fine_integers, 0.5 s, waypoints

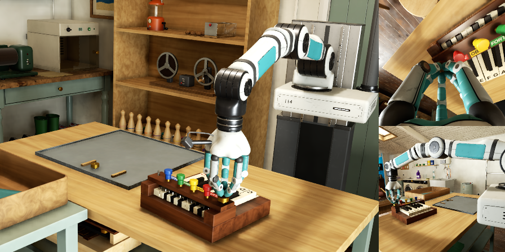R 807 -16 925, 0 0 -100, -97 23 0, 9, tips 0 -13 147, 12 -4 147, 7 10 147, -8 10 147, -12 -4 147. Base. Camera 1770 367 1358, -86 -43 -26, -46 89 5
80661,-1550,92452,19500,-24601,41,947,0,-1301,14711,1216,-427,14679,745,1006,14690,-763,1013,14668,-1230,-428,14687,0,0,0

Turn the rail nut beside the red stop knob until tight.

80491,-1615,91089,18717,-25256,28,889,0,-1288,14705,1155,-347,14637,720,948,14669,-792,935,14725,-1184,-388,14697,-6,-31,2
